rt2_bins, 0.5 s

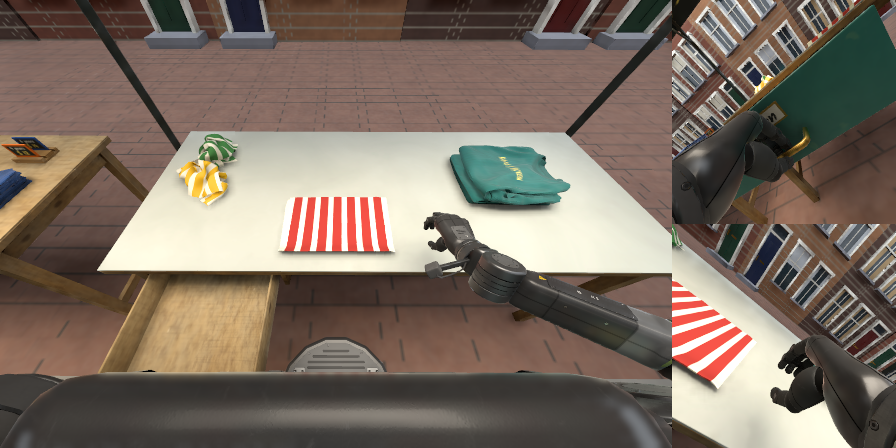R 399 -258 932, 42 3 -90, 90 8 43, 30, tips 15 24 124, 21 69 125, 4 70 125, -12 70 122, -27 72 110. L -7 414 676, 53 0 -85, -84 1 -53, 0, tips 14 -36 124, 23 -51 125, 4 -51 124, -13 -52 121, -28 -50 109. Base. Head 0 54. Camera 63 1 1447, 59 0 -81, 0 -100 0

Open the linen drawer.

0 128 128 128 128 128 128 173 128 128 128 128 128 128 128 128 128 128 128 128 128 128 128 123 128 128 128 129 128 255 129 128 128 127 128 128 128 127 128 128 128 128 128 128 128 128 128 128 128 128
